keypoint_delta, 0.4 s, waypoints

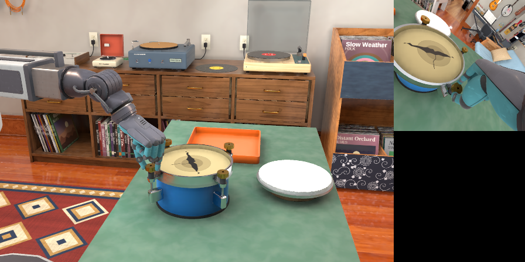R -116 450 961, -1 100 0, 95 1 -32, 4, tips 14 30 122, 15 65 123, 7 32 75, -8 28 68, -17 30 58. Base. Camera 592, 0 35 94, 100 0 0

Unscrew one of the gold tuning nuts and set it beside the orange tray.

R499499501510500484498499520t503515495i502484496m500500497r500500496l500501499 B500500500
